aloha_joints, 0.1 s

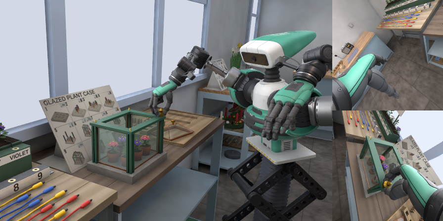R joints 130 28 -104 103 82 -71 71, 529 -8 209, 0 0 -100, 99 11 0, 15, tips 10 32 123, 24 60 124, 6 63 125, -10 43 56, -22 42 51. L joints 78 130 -37 123 105 -79 28, 299 485 301, 0 1 -100, -91 -42 0, 96, tips 15 12 123, 21 -106 124, 4 -106 125, -13 -107 122, -28 -104 102. Torso joints 221. Base. Camera 753 1175 550, -19 -94 -26, -98 19 5
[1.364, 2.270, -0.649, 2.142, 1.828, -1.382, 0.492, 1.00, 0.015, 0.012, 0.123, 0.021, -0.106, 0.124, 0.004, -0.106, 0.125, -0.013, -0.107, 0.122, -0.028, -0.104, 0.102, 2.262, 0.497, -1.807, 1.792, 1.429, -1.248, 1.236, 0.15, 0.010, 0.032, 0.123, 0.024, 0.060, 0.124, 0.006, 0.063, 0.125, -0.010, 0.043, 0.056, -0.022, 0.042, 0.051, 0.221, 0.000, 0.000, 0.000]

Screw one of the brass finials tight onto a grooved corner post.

[1.362, 2.269, -0.647, 2.143, 1.827, -1.382, 0.493, 1.00, 0.015, 0.012, 0.123, 0.021, -0.106, 0.124, 0.004, -0.106, 0.125, -0.013, -0.107, 0.122, -0.028, -0.104, 0.102, 2.254, 0.506, -1.802, 1.790, 1.432, -1.238, 1.206, 0.01, 0.024, 0.063, 0.109, 0.021, 0.048, 0.120, 0.005, 0.046, 0.117, -0.010, 0.043, 0.056, -0.022, 0.042, 0.051, 0.221, 0.000, 0.000, 0.000]
